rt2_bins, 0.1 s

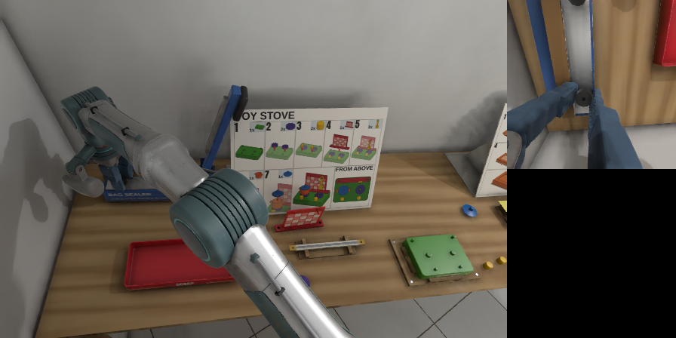R 759 91 81, 0 1 -100, -57 82 1, 24. Base. Camera 219 172 752, 43 -46 -78, -65 -76 9

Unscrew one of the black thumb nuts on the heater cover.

0 127 126 128 128 126 172 209 128 128 128
